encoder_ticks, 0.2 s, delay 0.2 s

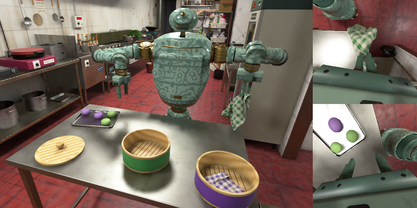R joints 85 71 -73 130 128 -118 21, 385 -302 146, -1 0 -100, -97 24 1, 60. L joints 107 79 -83 124 144 -126 75, 387 359 217, -1 0 -100, 26 96 0, 9. Torso joints 275. Base. Camera 1338 103 554, -89 -19 -42, -21 98 1
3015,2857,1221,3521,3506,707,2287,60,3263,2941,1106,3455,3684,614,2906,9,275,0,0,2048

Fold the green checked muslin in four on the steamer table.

3013,2858,1222,3520,3506,708,2284,60,3264,2939,1106,3456,3686,613,2909,5,275,22,-33,1917
